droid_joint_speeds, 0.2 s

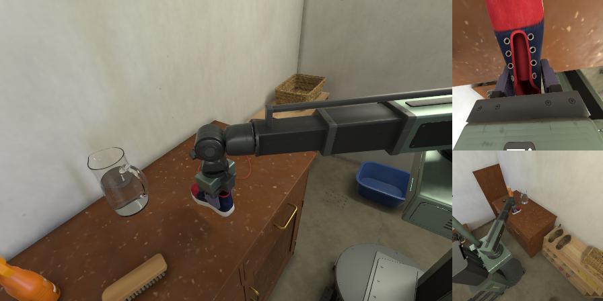R joints -40 121 121 0 -90 41, 541 411 267, 0 -1 -100, -1 -100 1, 46. Torso joints 640. Camera 247 675 724, 55 -58 -61, -77 -62 -10

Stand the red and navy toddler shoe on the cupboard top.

[-0.25, 0.054, 0.054, 0.00, 0.00, 0.25, 0.62, 0.000]
